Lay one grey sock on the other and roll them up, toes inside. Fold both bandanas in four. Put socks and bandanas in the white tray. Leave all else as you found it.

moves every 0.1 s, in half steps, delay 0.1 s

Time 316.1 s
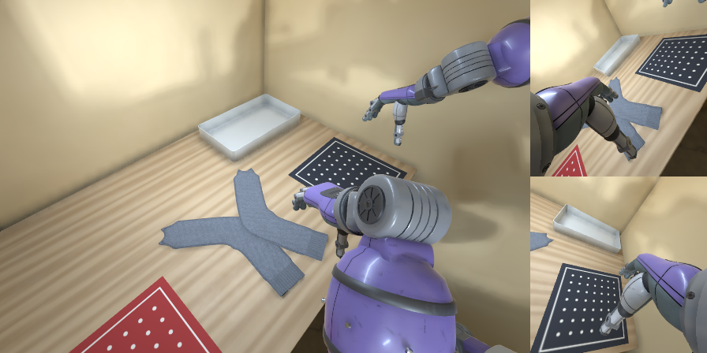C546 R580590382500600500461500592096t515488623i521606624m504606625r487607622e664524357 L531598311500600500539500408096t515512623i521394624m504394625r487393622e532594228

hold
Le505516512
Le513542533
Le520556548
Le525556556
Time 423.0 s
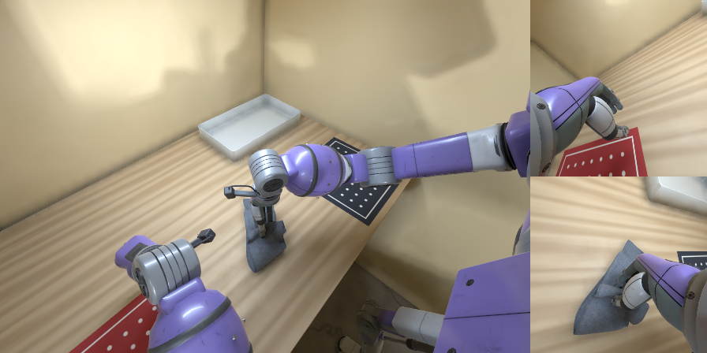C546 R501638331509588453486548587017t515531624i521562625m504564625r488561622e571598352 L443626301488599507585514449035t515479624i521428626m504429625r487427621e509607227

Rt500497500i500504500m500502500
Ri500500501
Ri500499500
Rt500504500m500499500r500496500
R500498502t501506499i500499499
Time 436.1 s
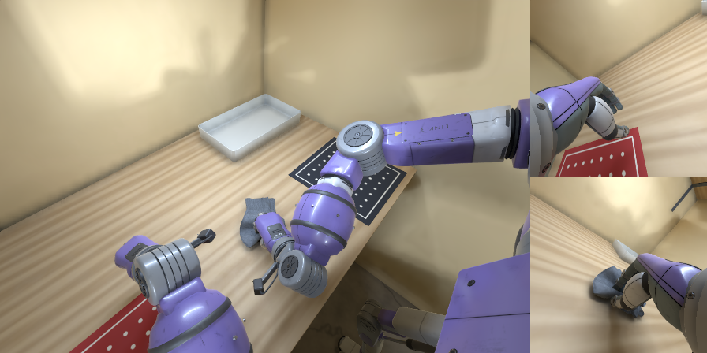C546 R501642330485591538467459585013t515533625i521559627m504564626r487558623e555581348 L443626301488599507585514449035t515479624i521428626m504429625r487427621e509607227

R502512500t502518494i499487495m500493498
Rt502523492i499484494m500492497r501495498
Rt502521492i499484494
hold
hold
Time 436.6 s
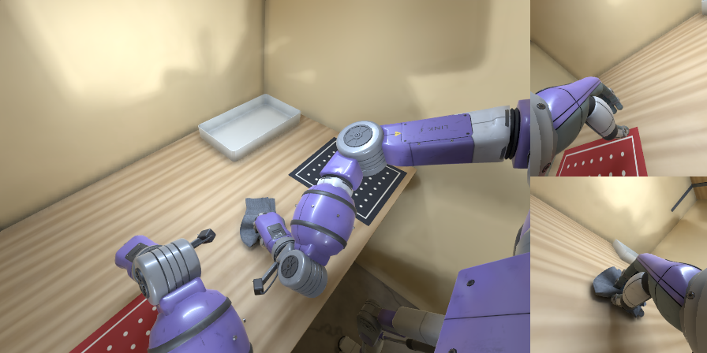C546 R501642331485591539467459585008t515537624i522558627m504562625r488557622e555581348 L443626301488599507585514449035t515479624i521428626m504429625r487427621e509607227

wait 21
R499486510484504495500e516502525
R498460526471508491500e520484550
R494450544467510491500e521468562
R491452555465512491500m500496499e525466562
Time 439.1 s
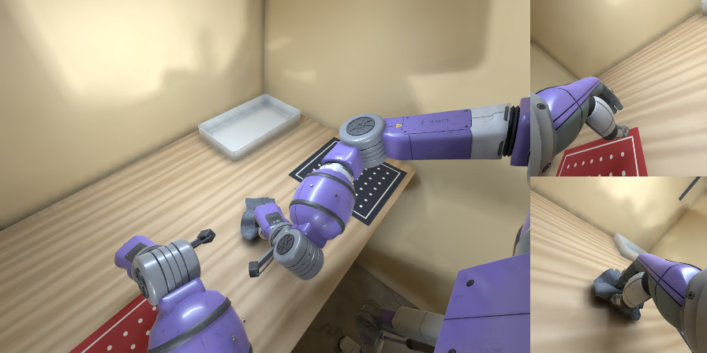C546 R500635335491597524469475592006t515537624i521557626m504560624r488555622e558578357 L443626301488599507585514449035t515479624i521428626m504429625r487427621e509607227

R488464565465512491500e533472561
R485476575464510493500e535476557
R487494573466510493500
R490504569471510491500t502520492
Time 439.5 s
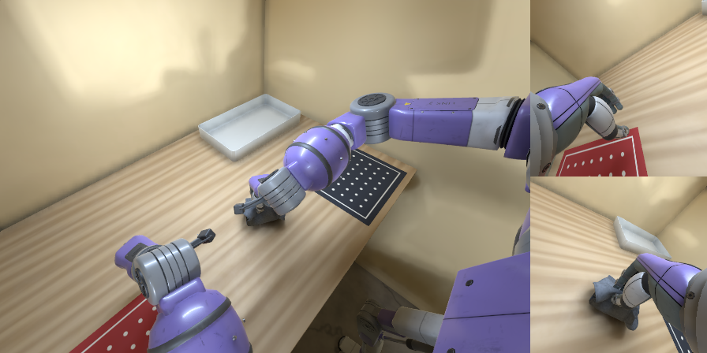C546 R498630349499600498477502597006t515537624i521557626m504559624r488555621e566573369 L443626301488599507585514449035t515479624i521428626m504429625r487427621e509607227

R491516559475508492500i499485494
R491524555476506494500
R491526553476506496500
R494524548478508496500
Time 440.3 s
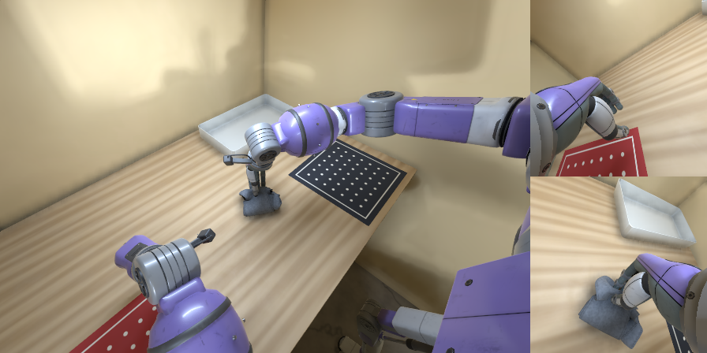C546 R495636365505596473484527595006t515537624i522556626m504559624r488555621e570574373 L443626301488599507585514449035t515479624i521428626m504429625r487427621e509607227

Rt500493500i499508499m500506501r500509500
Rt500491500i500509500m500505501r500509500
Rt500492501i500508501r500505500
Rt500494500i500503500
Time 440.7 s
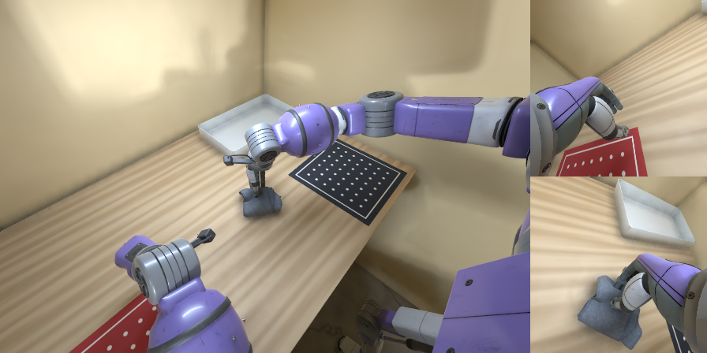C546 R495636365505596473485527595022t515528624i521566626m504565625r488566622e570574373 L443626301488599507585514449035t515479624i521428626m504429625r487427621e509607227

Rt500499500
Rt500501500i500499500
Rr500498500
R498500502t500503500i500499500m500499500r500495500
R497494514t500499500i500502500m500502500r500499500
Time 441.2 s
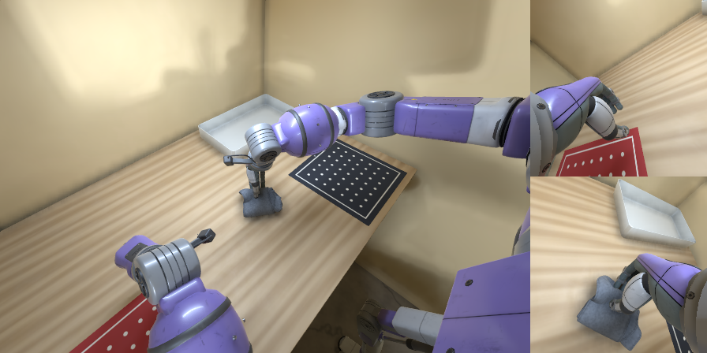C546 R495636365505596473484527595023t515528624i521566626m504565625r488564622e570574373 L443626301488599507585514449035t515479624i521428626m504429625r487427621e509607227

R496484524t500493500i500507500m500508500r500508500
R498472518504500500500t500489500i500510500m500511500r500514500
R500464502508500501500t500491500i500508500m500509500
R501456490510500501500
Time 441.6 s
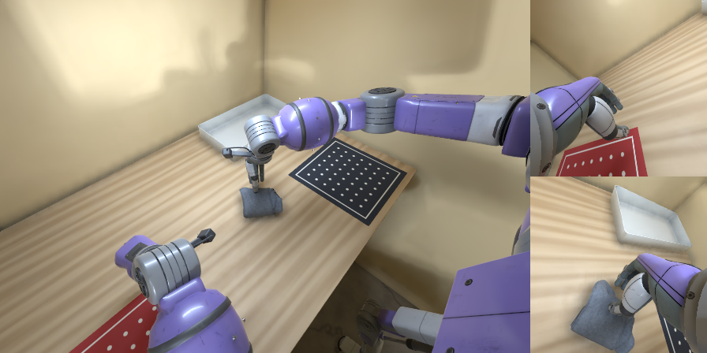C546 R495631368504597476484524596042t515519624i521575626m504575625r488575622e570571374 L443626301488599507585514449035t515479624i521428626m504429625r487427621e509607227

R504460480512500501500t500499500i500501500m500501500r500501500
R509474463516500503500t500495500i500505500m500505500r500505500
R517488445522500504500t500490500i500511500m500510500r500511500
R519494439524500502500t500485500i500515500m500515500r500515500
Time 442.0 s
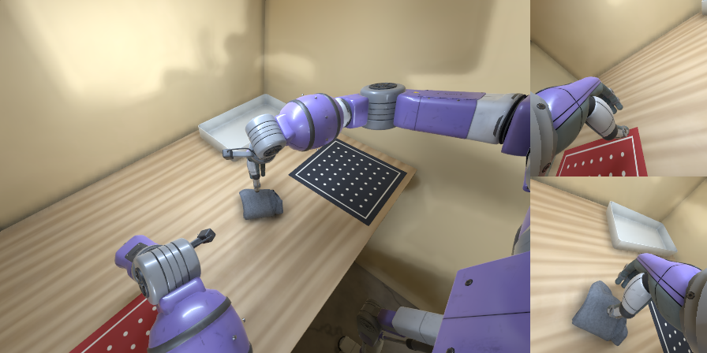C546 R497625361502599488484512598054t515513624i521581626m504582625r488582622e569570373 L443626301488599507585514449035t515479624i521428626m504429625r487427621e509607227

R517494445522500502500t500483500i500516500m500516500r500516500
R509498465512500501500t500483500i500515500m500517500r500515500
Rt501486498i500511499m500514499r500513500
R502502500500500500500i500507498m500508499r500509500
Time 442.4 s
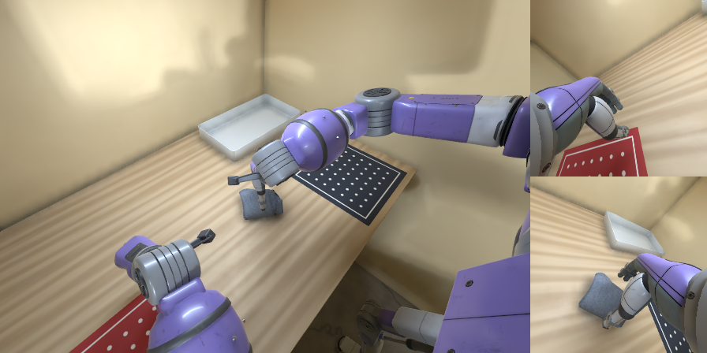C546 R499624353501600499484501599096t515492624i521602625m504603625r488603622e566572370 L443626301488599507585514449035t515479624i521428626m504429625r487427621e509607227

Rt500496499m500503500
R500500500
hold
hold
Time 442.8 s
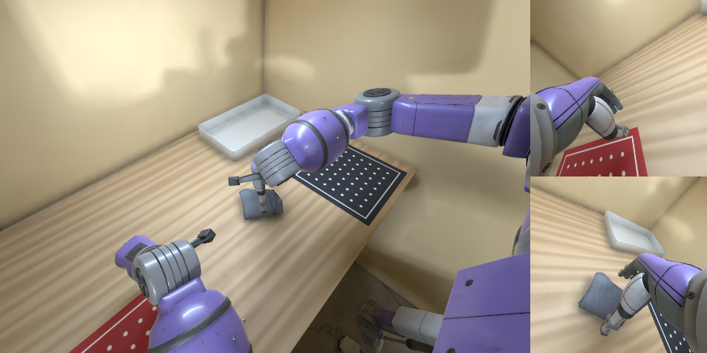C546 R499624353500600499484501599096t515487623i521601626m504606625r488607622e566572370 L443626301488599507585514449035t515479624i521428626m504429625r487427621e509607227

hold
R493520505
R489542509
R489550507e499516490
R492546503e499512490
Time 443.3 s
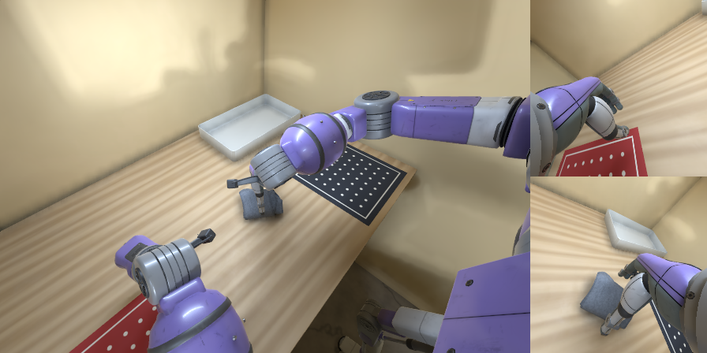C546 R498630355501600499484502599096t515488623i521601626m504606625r488607622e566574369 L443626301488599507585514449035t515479624i521428626m504429625r487427621e509607227

R496544502
R500542500
R500540500
R500536500
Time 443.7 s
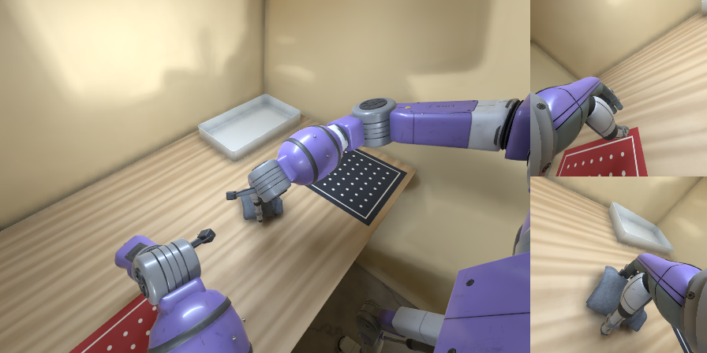C546 R497639355501600499484502599096t515488623i521601626m504606625r488607622e566578366 L443626301488599507585514449035t515479624i521428626m504429625r487427621e509607227

R500520500i500505498
Ri500505498
R502506500i500505498
hold
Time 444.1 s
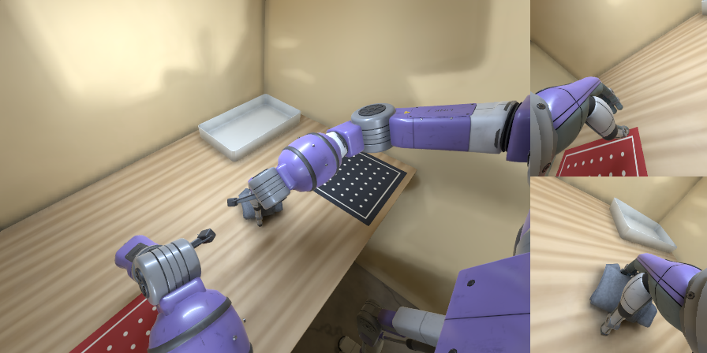C546 R497643355500600499484501599096t515488623i521603625m504606625r488607622e566579366 L443626301488599507585514449035t515479624i521428626m504429625r487427621e509607227

Rt500505501i500496500m500495500r500494500
Rt500511502i500489501m500489500r500489500
Rt500512501i500489500m500488500r500489500
R500504498t500513500i501490500m500488500r500489500
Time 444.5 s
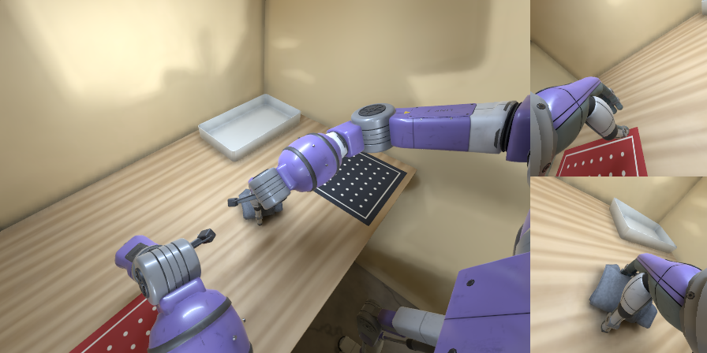C546 R497643355500600500484500599088t515496625i520599626m504599625r488598622e566579366 L443626301488599507585514449035t515479624i521428626m504429625r487427621e509607227

Rt500510500i501489500m500488500r500489500
Rt500501500i500496500m500499500r500493500
Rt500508500i500492500m500497500r500494500
Rt501514500i500490501m500496500r500495500
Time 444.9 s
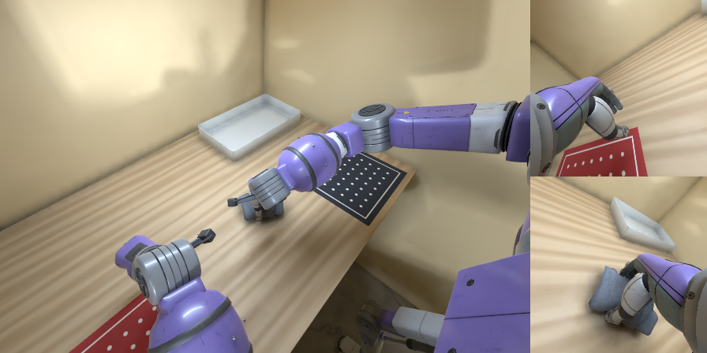C546 R497643355500600499484501599071t515504625i521591625m504589625r488587622e566579366 L443626301488599507585514449035t515479624i521428626m504429625r487427621e509607227

Rt501515499i500489500m500494499
Rt501512499i500489500m500494500r500496500
Rt500507499i500491500m500494500r500494500
Rt500503500i500493500m500494500r500492500
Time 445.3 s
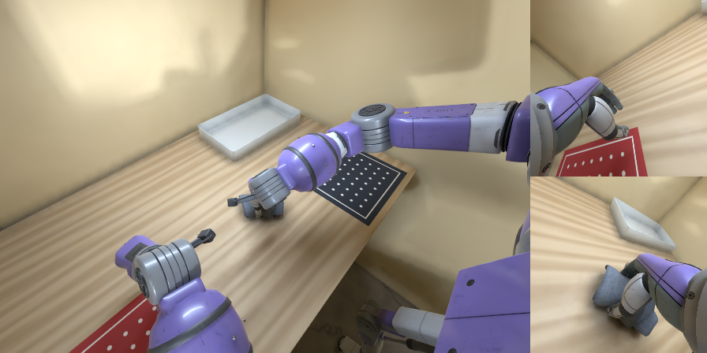C546 R497643355500600499484501599046t516520624i521581625m504582625r488581622e566579366 L443626301488599507585514449035t515479624i521428626m504429625r487427621e509607227

Rt499500500m500495500r500493500
Rr500494500
Rt500499500i500496500m500497500
Rr500497499
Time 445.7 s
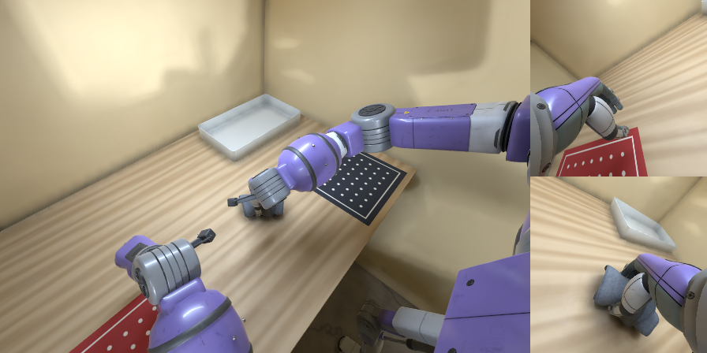C546 R497643355500600499484501599042t515521624i521577625m504577625r488573622e566579366 L443626301488599507585514449035t515479624i521428626m504429625r487427621e509607227

Rt500499500
Rr500498500
hold
Ri500498500
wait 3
R485498509498488500500
R466494519498478500500
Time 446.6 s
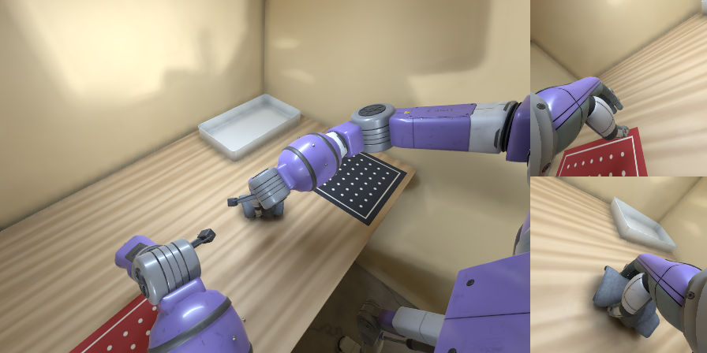C546 R497643355500600499483501599042t515518624i521576625m504575625r488570622e566579366 L443626301488599507585514449035t515479624i521428626m504429625r487427621e509607227

R457492528500472500500
R453492530500470500500e492478505
R451496532500470500500e490478503
R453498528500470502500e492486499
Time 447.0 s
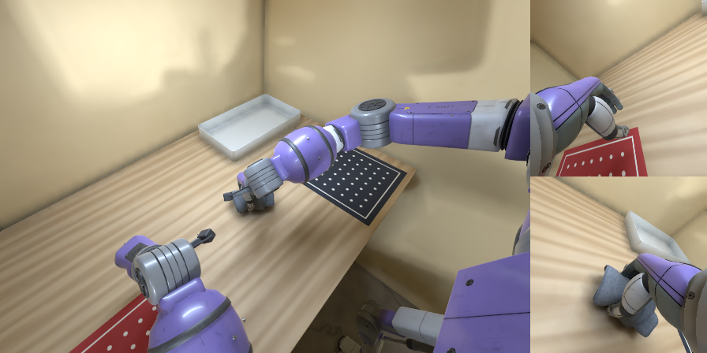C546 R487641361501600499462501593041t515518624i521575625m504575625r488570622e564575367 L443626301488599507585514449035t515479624i521428626m504429625r487427621e509607227

R453500528500470502500e492490497
R453502530500470502500e491492493
R459506527500474502500
R468504523502478502500
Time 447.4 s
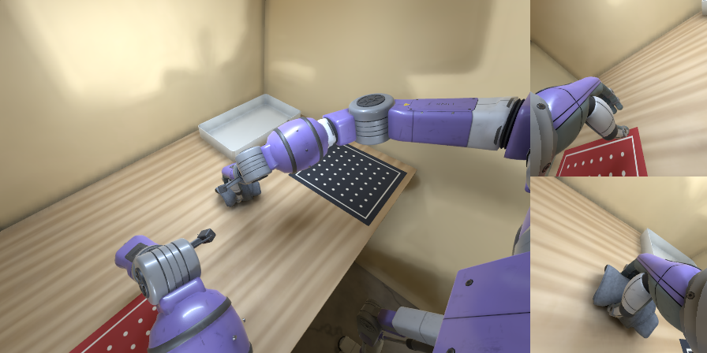C546 R477642368501600499443501582041t515518624i521575625m504575625r488570622e562573365 L443626301488599507585514449035t515479624i521428626m504429625r487427621e509607227

R483504511
R494502503500496500500t500500501
Rt500493502i500507502m500507502r500508502
Rt500480501i500517502m500521502r500521501
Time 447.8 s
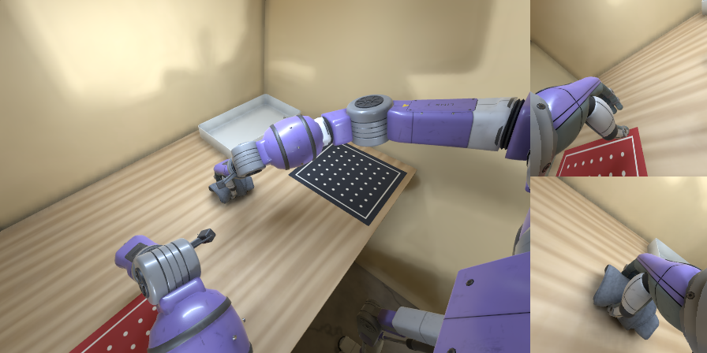C546 R473642370501600499436501577043t515518625i521575626m504575625r488570622e561573364 L443626301488599507585514449035t515479624i521428626m504429625r487427621e509607227

Rt500474498i500525499m500525501r500531500
Rt500478497i500523497m500522498r500520499
Rr500515498
Rm500506499r500508498
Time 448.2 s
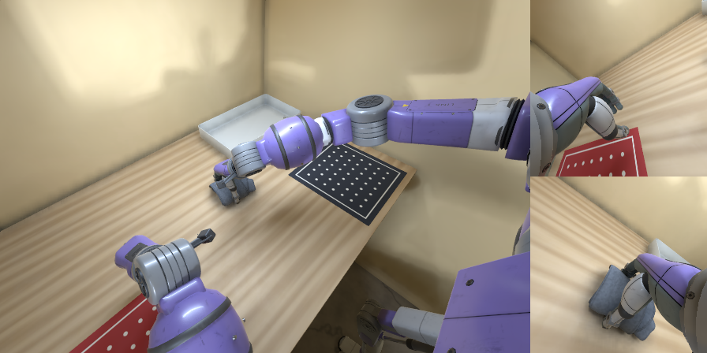C546 R473642370500600499436501577096t515490624i521603625m504603626r488600623e561573364 L443626301488599507585514449035t515479624i521428626m504429625r487427621e509607227

hold
R500496500
R500478500
R500456500
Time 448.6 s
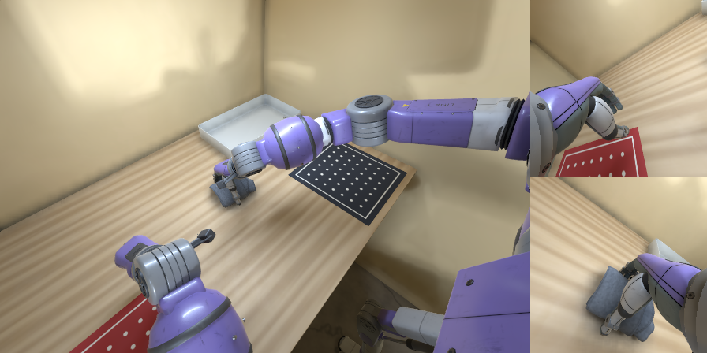C546 R473642370501600499436501577096t515487623i521606624m504607625r488607621e561572365 L443626301488599507585514449035t515479624i521428626m504429625r487427621e509607227

R500446500
R502442498
R513444489e510468523
R524448480e516470527
